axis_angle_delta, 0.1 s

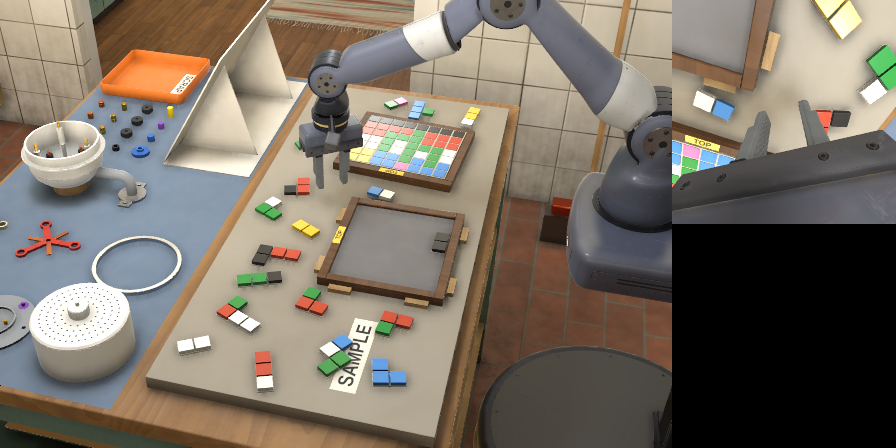R 630 70 71, -1 0 -100, 82 57 -1, 37. Base. Camera 261 1429 1035, 20 -77 -61, -97 -26 0

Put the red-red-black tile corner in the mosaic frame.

position: 4.4 -2.0 -0.4; rotation: -0.02 -0.04 -1.00 11.7
base: 0.0 0.0 0.0
